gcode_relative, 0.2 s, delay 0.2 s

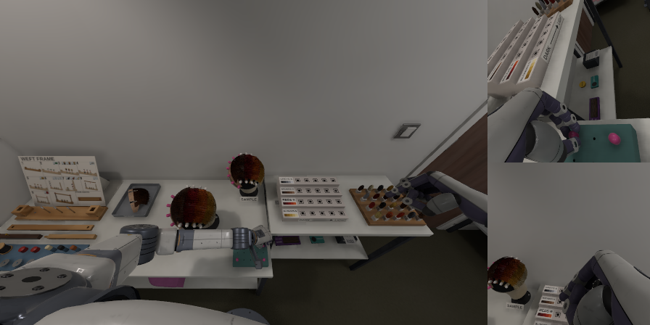R 440 -284 521, 18 62 -76, 96 5 26, 0, tips 21 44 81, 18 48 125, 6 44 75, -10 40 66, -22 39 59. L 423 -5 52, 3 -4 -100, -69 73 -5, 4, tips 16 -36 124, 24 -55 125, 6 -55 126, -10 -40 61, -21 -39 56. Base. Head 13 44. Camera 130 19 857, 70 17 -70, 23 -97 0

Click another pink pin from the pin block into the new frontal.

T2 G91 G1 X0.8 Y0.2 Z20.3 A0.0 B0.0 C0.0 S0.0
T2 M100 (middle) -0.7 0.4 -1.0
T2 M100 (ring) 0.0 -0.9 -1.4
T2 M100 (little) -0.3 -0.3 -1.4
